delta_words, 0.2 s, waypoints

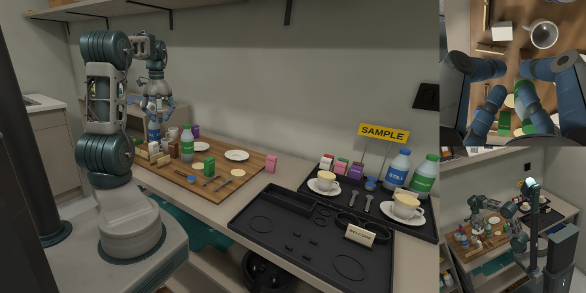R -243 262 914, 0 100 1, 95 0 30, 27, tips 0 -23 156, 24 0 156, 0 23 156, -23 0 156. Base. Camera 1319, 1 39 92, 100 -3 0

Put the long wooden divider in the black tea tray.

R left 51 down 17 away 9 cw 3 open 5t500497501i502500502m500502502r497500502 B500500500
